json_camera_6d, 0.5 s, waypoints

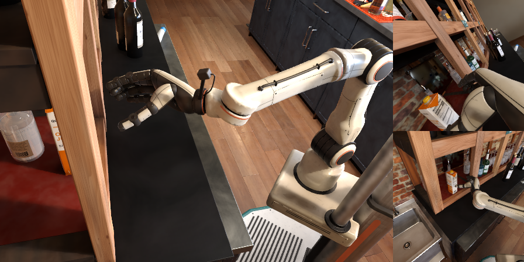R -192 -67 766, -92 40 -7, -35 -70 62, 126, tips 22 -7 176, 30 139 178, 6 140 178, -18 141 173, -40 140 150. Camera 681, 10 -72 -68
{"arm": {"position": [-0.192, -0.067, 0.766], "rotation": [-0.197, -0.596, -0.778, -0.351, -0.698, 0.624], "gripper": 0.126, "thumb": [0.022, -0.007, 0.176], "index": [0.030, 0.139, 0.178], "middle": [0.006, 0.140, 0.178], "ring": [-0.018, 0.141, 0.173], "little": [-0.040, 0.140, 0.150]}}

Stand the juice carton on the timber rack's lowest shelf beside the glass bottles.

{"arm": {"position": [-0.140, -0.079, 0.776], "rotation": [-0.206, -0.594, -0.778, -0.351, -0.697, 0.625], "gripper": 0.125, "thumb": [0.022, -0.007, 0.176], "index": [0.030, 0.140, 0.178], "middle": [0.006, 0.140, 0.178], "ring": [-0.018, 0.141, 0.173], "little": [-0.040, 0.141, 0.150]}}
